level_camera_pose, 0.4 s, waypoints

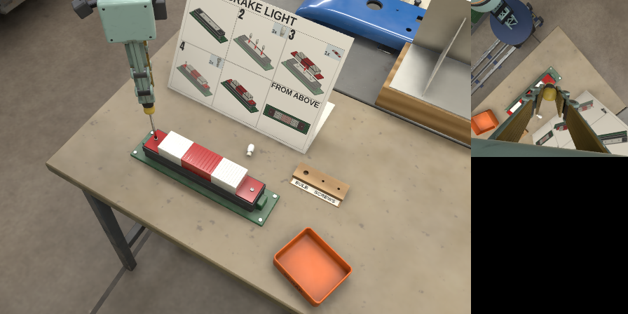R -164 651 601, 0 100 -1, -15 1 99, 31. Camera 890, 2 83 55, 100 -3 0
R459663400500600499485501599031

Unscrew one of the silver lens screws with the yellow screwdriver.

R459663400500600500426500568022
